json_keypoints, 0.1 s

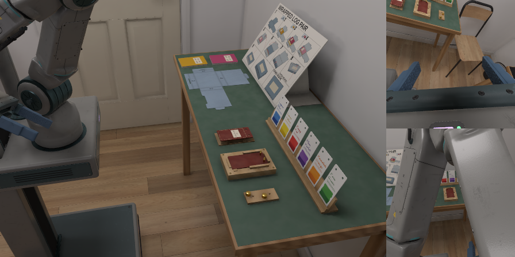R 90 -248 269, 82 -25 -52, -2 -91 42, 110. Base. Camera 305 -886 715, 16 78 -61, 98 -20 0
{"arm": {"points": [-8.1, -217.9, 331.3, 91.3, -189.3, 242.3, 88.9, -307.4, 296.6]}, "base": [0.0, 0.0, 0.000]}

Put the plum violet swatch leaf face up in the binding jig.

{"arm": {"points": [-6.1, -218.0, 331.4, 93.0, -189.4, 242.0, 90.8, -307.4, 296.4]}, "base": [37.4, 0.0, 0.000]}
